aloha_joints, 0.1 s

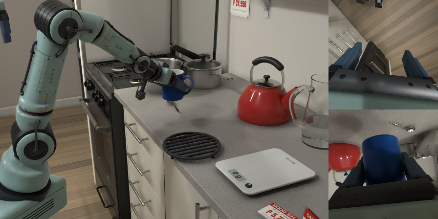R joints 40 -7 18 119 5 -1 -21, 417 -394 136, 79 -21 -58, 26 97 1, 80. L joints 31 -20 46 87 -7 104 10, 206 173 313, 0 0 -100, 0 100 0, 94. Torso joints 298. Camera -748 -862 545, 85 37 -37, 39 -92 -3
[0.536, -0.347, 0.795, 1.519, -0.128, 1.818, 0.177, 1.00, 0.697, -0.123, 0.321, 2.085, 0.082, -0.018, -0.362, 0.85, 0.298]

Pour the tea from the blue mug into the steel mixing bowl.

[0.536, -0.347, 0.795, 1.520, -0.128, 1.817, 0.177, 1.00, 0.695, -0.057, 0.406, 1.915, -0.045, 0.107, -0.276, 0.75, 0.299]
